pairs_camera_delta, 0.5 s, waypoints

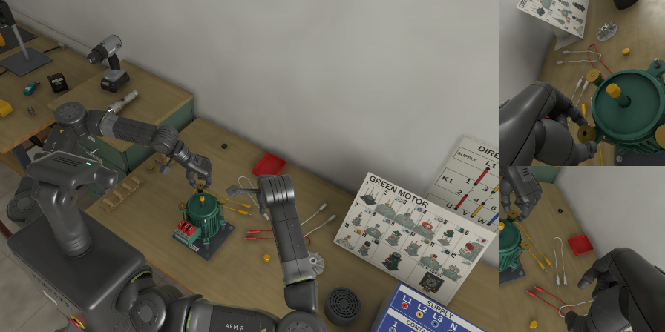R 37 107 1075, -6 66 75, -1 -75 66, 20, tips 15 22 124, 15 71 125, 7 44 74, -10 40 66, -21 39 60. L -169 68 1301, -6 66 75, -100 -10 1, 10, tips 15 -29 125, 15 -63 126, 7 -45 65, -10 -42 58, -22 -41 53. Base. Camera 1225, 5 -66 -75

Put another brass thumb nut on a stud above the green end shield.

R: position x=+0 y=+0 z=+0 rotation rx=+0.1 ry=-0.4 rz=-0.5 grip=+1 thumb thumb_x=+0 thumb_y=+0 thumb_z=+0 index index_x=+0 index_y=+0 index_z=+0 middle middle_x=+0 middle_y=+0 middle_z=+0 ring ring_x=+0 ring_y=+0 ring_z=+0 little little_x=+0 little_y=+0 little_z=+0 | L: position x=+0 y=+1 z=+1 rotation rx=-0.1 ry=+0.3 rz=-0.1 grip=-10 thumb thumb_x=+0 thumb_y=-10 thumb_z=-2 index index_x=+2 index_y=+10 index_z=-3 middle middle_x=+0 middle_y=+0 middle_z=+0 ring ring_x=+1 ring_y=+0 ring_z=+0 little little_x=+1 little_y=+0 little_z=+0 | base forward=+0 left=+0 turn_left=+0.0
